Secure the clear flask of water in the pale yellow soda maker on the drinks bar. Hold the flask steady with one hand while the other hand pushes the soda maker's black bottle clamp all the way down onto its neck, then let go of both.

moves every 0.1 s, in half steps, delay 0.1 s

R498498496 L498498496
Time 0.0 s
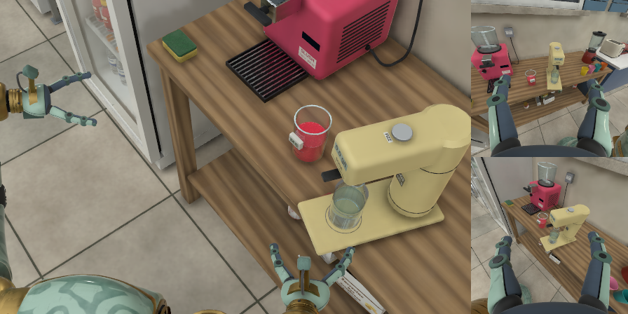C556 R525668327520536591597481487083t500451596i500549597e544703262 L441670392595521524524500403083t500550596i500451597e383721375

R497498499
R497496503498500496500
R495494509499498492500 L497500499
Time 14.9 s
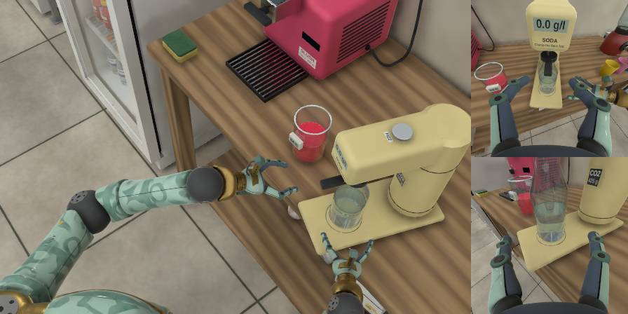C556 R557768379515524596599500485083t500450597i500549597e511787298 L524729393591531529530500405044t500528596i500473597e427741379

R497498493
hold
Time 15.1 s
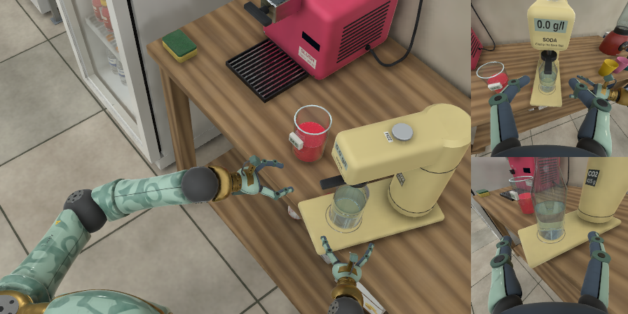C556 R557768377515524596599500485083t500450597i500549597e510787296 L522728392591531529530500405044t500528596i500473597e425741379

hold
hold
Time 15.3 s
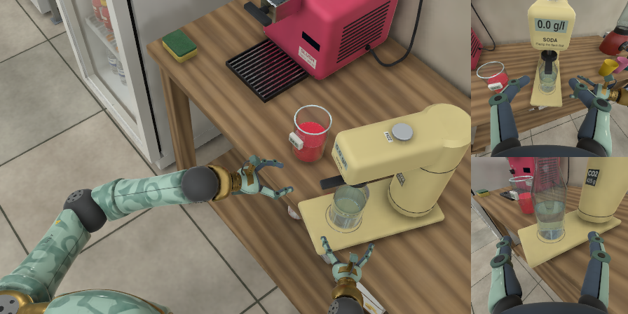C556 R557768377515524596599500485083t500450597i500549597e510787296 L522728393591531529530500405044t500528596i500473597e425741380

hold
hold
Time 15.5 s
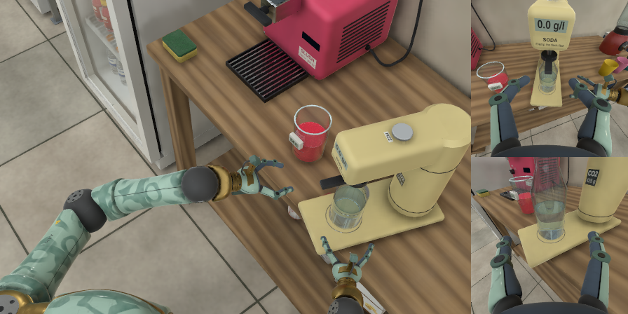C556 R557768377515524596599500485083t500450597i500549597e510787296 L522728393591531529530500405044t500528596i500473597e425741380

hold
hold
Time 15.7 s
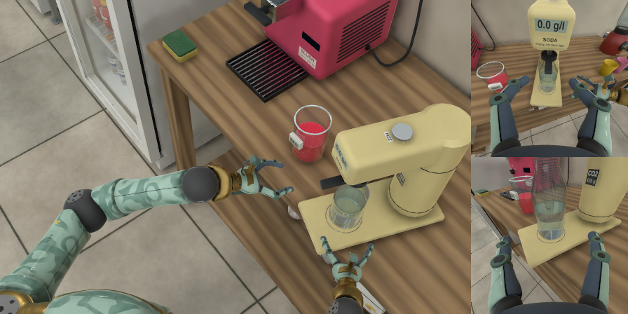C556 R557768377515524596599500485083t500450597i500549597e510787296 L522728393591531529530500405044t500528596i500473597e425741379

hold
